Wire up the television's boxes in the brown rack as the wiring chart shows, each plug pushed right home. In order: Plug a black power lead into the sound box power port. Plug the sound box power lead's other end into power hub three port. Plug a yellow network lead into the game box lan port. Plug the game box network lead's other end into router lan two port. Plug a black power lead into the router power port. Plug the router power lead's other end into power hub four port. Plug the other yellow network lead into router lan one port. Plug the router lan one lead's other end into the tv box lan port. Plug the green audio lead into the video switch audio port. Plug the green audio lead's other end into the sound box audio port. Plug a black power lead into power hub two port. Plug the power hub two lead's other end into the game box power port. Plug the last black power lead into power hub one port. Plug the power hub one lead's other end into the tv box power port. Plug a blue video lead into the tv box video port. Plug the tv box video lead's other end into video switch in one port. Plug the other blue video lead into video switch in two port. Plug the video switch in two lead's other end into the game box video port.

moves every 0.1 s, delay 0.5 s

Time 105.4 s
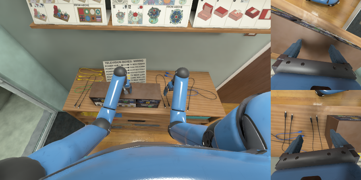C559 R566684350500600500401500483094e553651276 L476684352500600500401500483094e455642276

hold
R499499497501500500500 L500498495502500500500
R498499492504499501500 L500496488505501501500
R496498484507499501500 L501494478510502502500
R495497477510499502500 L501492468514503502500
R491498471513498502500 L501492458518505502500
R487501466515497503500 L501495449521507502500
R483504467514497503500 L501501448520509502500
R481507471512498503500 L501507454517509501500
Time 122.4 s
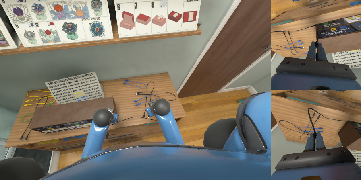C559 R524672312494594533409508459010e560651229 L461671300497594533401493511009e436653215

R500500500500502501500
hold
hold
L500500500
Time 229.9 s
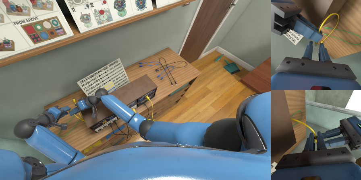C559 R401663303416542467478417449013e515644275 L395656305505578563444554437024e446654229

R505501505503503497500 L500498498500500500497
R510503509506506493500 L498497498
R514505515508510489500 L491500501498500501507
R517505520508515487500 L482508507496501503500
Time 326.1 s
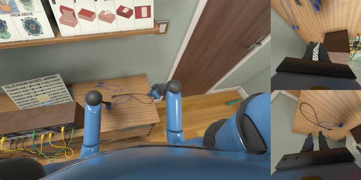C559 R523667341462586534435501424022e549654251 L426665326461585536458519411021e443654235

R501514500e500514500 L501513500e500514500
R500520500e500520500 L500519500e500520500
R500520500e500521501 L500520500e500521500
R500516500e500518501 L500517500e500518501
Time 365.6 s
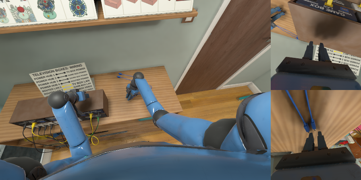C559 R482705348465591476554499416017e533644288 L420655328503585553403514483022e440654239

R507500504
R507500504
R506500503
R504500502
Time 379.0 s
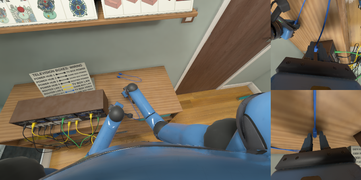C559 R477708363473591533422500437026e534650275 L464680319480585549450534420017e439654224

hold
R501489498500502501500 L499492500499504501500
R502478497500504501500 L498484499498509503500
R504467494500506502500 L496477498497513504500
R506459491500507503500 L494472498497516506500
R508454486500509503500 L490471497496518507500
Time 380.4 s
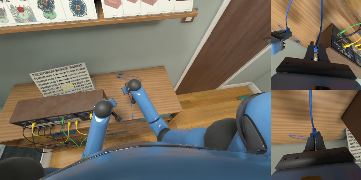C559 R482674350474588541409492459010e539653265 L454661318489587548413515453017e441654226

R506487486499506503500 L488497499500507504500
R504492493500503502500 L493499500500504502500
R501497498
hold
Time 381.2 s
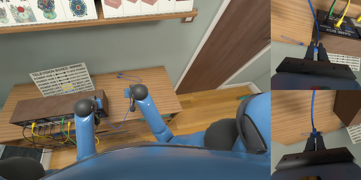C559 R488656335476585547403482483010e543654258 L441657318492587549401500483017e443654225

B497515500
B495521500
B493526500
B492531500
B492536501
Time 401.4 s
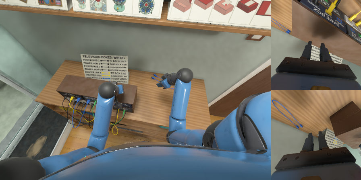C559 R539656353469587539427505432021e550653267 L471654339507585552401514490030e448653248

hold
hold
hold
hold
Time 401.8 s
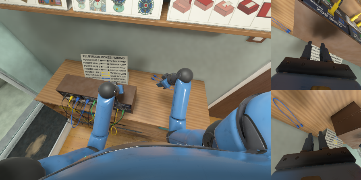C559 R539655353469587539427505432021e551653266 L472654339507585552402514490030e448653248

hold
R500504510
R500510522500499499500
R500517532500497499500
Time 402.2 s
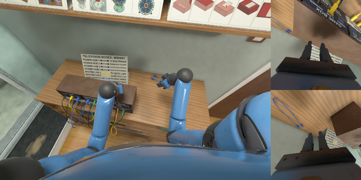C559 R539655353469587539427505432021e550653266 L471654339507585552402514490030e448653248

R499521541500497498500
R499525547501497497500
R498528550501496497500
R497530551501496497500
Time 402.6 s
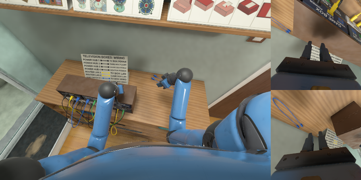C559 R539657356469587539427505432021e551652270 L472654339507585552402514490030e448653248

R497532550501496496500
R497534546501496495500
R496534541501496495500
R496532532501497496500
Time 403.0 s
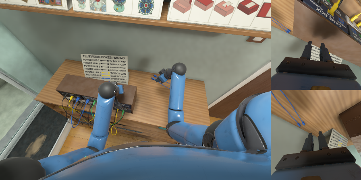C559 R538667374470588538431507428021e551649282 L472654339507585552402514490030e448653248

R496529523501498498500
R497526514501499499500
R499520508
R499511503
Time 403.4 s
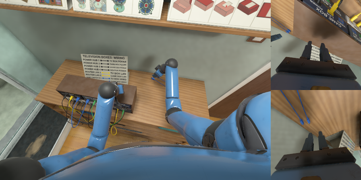C559 R537682395472589536437511424021e550641297 L472654339507585552402514490030e448653248

hold
R500500499
hold
hold
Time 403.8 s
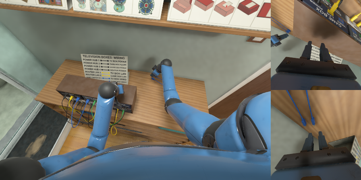C559 R536694404474590536439513422021e550637304 L472654339507585552402514490030e448653248

hold
hold
R501500500
hold
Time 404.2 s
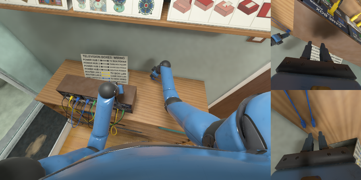C559 R535696405474590536439514422021e550637304 L472654339507585552402514490030e448653248

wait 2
R500510503500499499500
R500521506500498499500
R500524505
R501520503
R502513501
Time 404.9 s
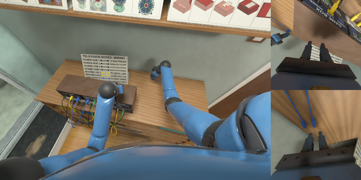C559 R536696405474590536439514422021e550637304 L472654339507585552402514490030e448653248

R501507500
R500503500
R500501500
hold
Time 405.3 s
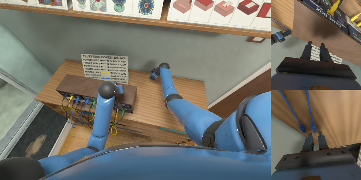C559 R536705407474590535441514421021e550633308 L472654339507585552402514490030e448653248

R500499500500500500479
R500499500
hold
hold
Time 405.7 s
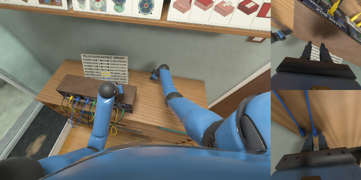C559 R536708407474590536441514421021e550632309 L472654339507585552402514490030e448653248

hold
hold
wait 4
R500497499499500501500 L510500505501501498503
R500493499 L522501511501501495500
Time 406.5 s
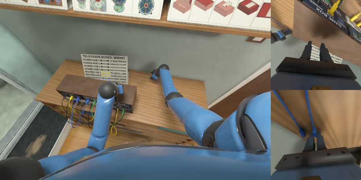C559 R536707407474590535441514421010e550632310 L472654339507585552402514490030e448653248

R500488499499500501500 L533501515501501492500
R501486497498501502500 L542501518501502490500
R502485494497502504500 L550502519502502488500
R502485491497504506500 L555503519502502487500
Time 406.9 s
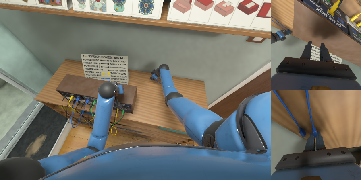C559 R536707407474590535441514421010e550632310 L472654340508585552402515490030e448653248

R504485486496509510500 L557507518502503486500
R506487481494513514500 L556511517502503485500
R507489476493515518500 L552515514502502486500
R507489474493517521500 L547517511503501487500
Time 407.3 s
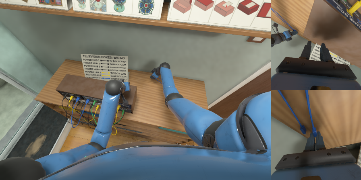C559 R536702406472590533439511421010e551634308 L488655347519582553404527493033e452651254

R506488472492518523500 L541519508503501488500
R505488471492518523500 L533521506503500489500
R504487471492517522500 L526521504503500491500
R503485471492516522500 L522522502503500492500
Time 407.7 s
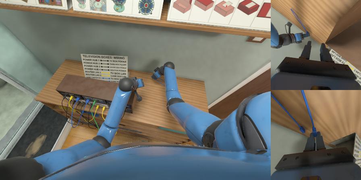C559 R538696399462587532428494431010e554640299 L512659355537575554411546497033e457649259

R502485474493513521500 L517520501503499493500
R502486478494510518500 L513517500502499494500
R501488483496508514500 L510513499501499495500
R501491487497506510500 L507510500501500496500
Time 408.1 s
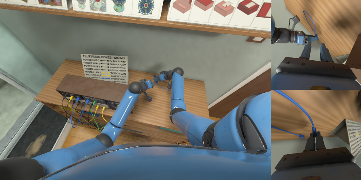C559 R541691387444575536420461455010e557647286 L529668359549566557420560499033e459649259

R500495493498503505500 L504505500501500498500
L501501500
R499499500
R500499500
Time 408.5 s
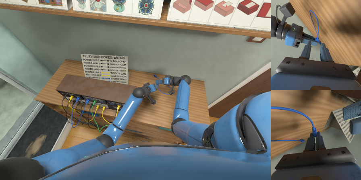C559 R542684376432561541428435475010e557650275 L536676359555559560427568500033e460649258

L501501501
L506507507
L512512514
L513514515
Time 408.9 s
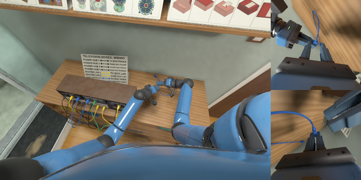C559 R542683374429557542431430479010e557651273 L538678359556557560428570501033e460649257

R500500500500500501500 L512512513
L509508510500500499500
L506504508500500499467
R499501497 L503501505
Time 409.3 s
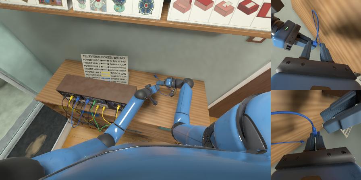C559 R542682374430557542431430479010e557651274 L540681362556557560428570501033e463647261

hold
hold
hold
L499500501
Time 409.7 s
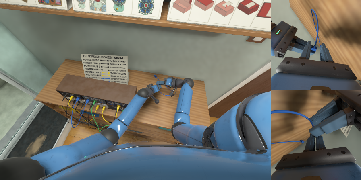C559 R542682374429556542432430479010e557651274 L544685366557557560429570501033e466645265

hold
hold
R500500500500500500500
hold
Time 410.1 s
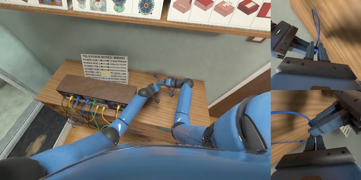C559 R542682374429556543432430479010e557651274 L545685366557556560429570502017e466644266

hold
hold
R500500500
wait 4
R500499499500500500515
R501499497500500500514
hold
hold
hold
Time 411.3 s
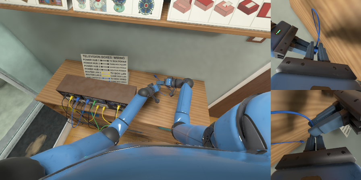C559 R542683374429556542432430479010e557651274 L545685367557556560429570501017e466644266

hold
hold
hold
hold
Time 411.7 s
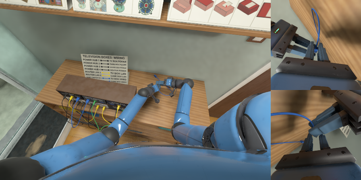C559 R542682374429556542432430479024e557651273 L544685367557556560429570501017e466644266

hold
R503498498
R507494495
R512490492
R517486490
R515487490
R508494495
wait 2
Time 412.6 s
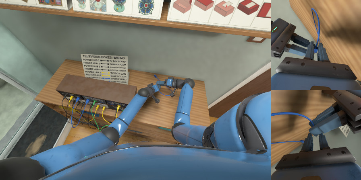C559 R544681372429556542432430479024e558651272 L544685367557556560429570501017e466644266

hold
hold
R501498498500500500497 L495493502499500503500
R503497498500500499507 L489486504498500507500
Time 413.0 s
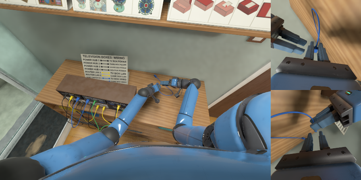C559 R549677369429556543432430479024e559651272 L544685367557556560429570501017e466644266

R505498500499500498500 L480480506497499511500
R505500505499500495500 L470478508495498514500
R504506516499499488500 L458478510494496518500
R503512527499499480500 L448481511493494520500
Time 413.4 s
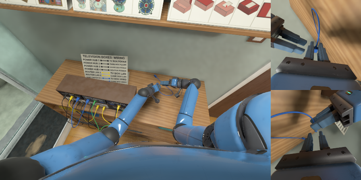C559 R549677369429556542432430479024e559651272 L544685367556557560429570501017e466644266

R501517538498499475500 L445484510493492519500
R499520547498500472500 L448488507493492517500
R497522551499502473500 L460491504494494513500
R494523550500503475500 L473494502496495509500
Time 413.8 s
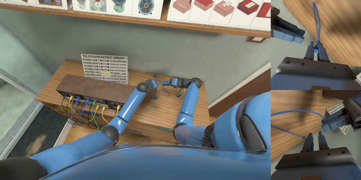C559 R551677371433561542428434480021e559650275 L534676370544569557417556496017e466643269

R491521543500502479500 L486497500
R489518535501502482500 L495498500
R489513526502501486500
R490508518502500490500
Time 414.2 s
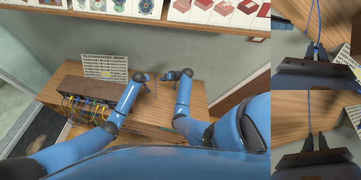C559 R552685389460583539409465480021e557645290 L511670373518583553407532482017e465641274

R495504509501500495500
R498501503
hold
hold
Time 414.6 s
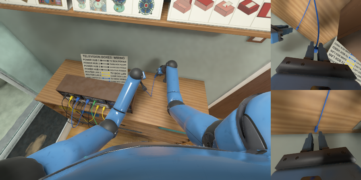C559 R548694406487591540402493483021e551637304 L506669373512585551406526478017e465641274

hold
hold
R501502503501506500504
R501504507502511500500
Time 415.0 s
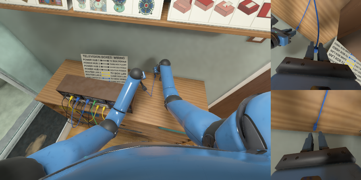C559 R546695410493591541402500482021e549635306 L506669373512585551406526478017e465641275

R500506509503513500500
R500507509503514500500
R500509509503514500500
R501511508503513499500
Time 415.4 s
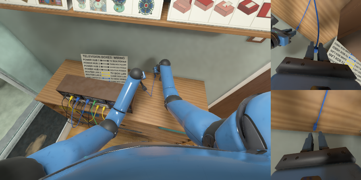C559 R546696411494591542401500486021e549635306 L506669373512585551406526478017e465641275

R501517505
R500520502500502500500
R500516499
R500509499
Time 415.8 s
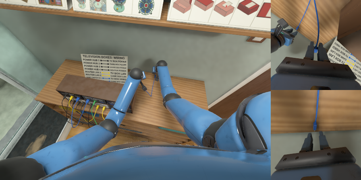C559 R546699415503589546400500507025e547632309 L506669373512585551406526478017e465641275

hold
hold
hold
R500500500500500500475
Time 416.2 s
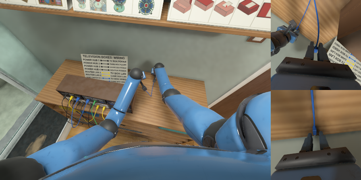C559 R546707416507588546401500513025e546629313 L506669373512585551406526478017e465641274

hold
hold
hold
hold
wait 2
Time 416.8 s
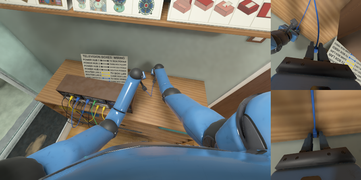C559 R546708416506588546401500513025e546628314 L506669373512585551406526478017e465641275

hold
hold
hold
hold
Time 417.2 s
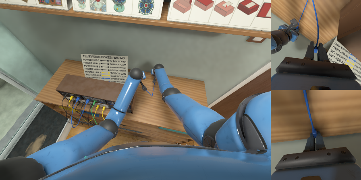C559 R546708416506588546401500513010e546628314 L506669373512585551406526478017e465641275

hold
R500493498 L499497499499500501500
R500486496 L499494497499500502500
R500480492501499501500 L498492496
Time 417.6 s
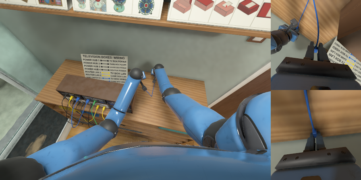C559 R546708416506588546401500513010e546628314 L506669373512585551406526478017e465641275

R499473488501498502500 L497490495500501502500
R499466482500498503500 L496488493499501503500
R499460477500497503500 L496487492499501503500
R499456471501496504500 L494488491499501503500
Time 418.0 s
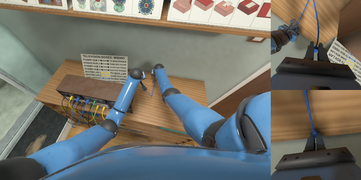C559 R546706415506588546401500513010e546631311 L506668373511586551406525478017e465640275

R500454466501496505500 L493489490499501503500
R500454463502495505500 L493489489499501503500
R499456462502494504500 L492490488499501504500
R499462465502494504500 L492492489499501503500
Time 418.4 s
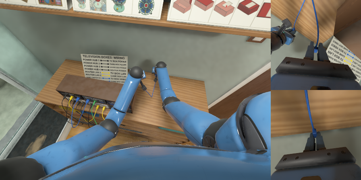C559 R546693409502588547401497511010e547639300 L504664371509586550405522479017e465640275

R499469470501495503500 L494494491500501502500
R499476476501496502500 L495495494500501502500
R499483482501497501500 L497496495
R500492490500498501500 L498498498
